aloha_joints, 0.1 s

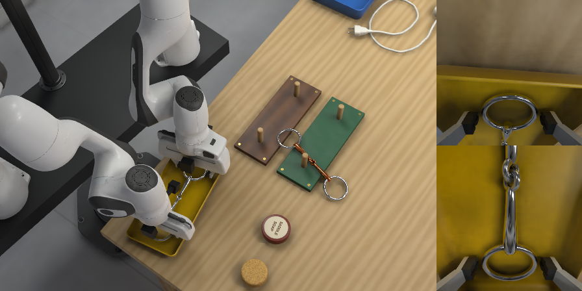R joints 11 23 15 138 -16 21 -68, 495 -128 19, 0 0 -100, 95 30 0, 80. L joints 33 21 7 143 19 7 -48, 441 56 20, 7 -16 -98, 93 37 0, 80. Camera 1076 -377 1418, -39 33 -86, 73 68 -7
[0.585, 0.362, 0.114, 2.504, 0.331, 0.128, -0.830, 1.00, 0.192, 0.393, 0.259, 2.400, -0.275, 0.373, -1.187, 1.00]

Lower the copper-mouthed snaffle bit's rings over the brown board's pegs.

[0.599, 0.313, 0.099, 2.518, 0.319, 0.163, -0.813, 1.00, 0.179, 0.359, 0.278, 2.410, -0.257, 0.396, -1.198, 1.00]
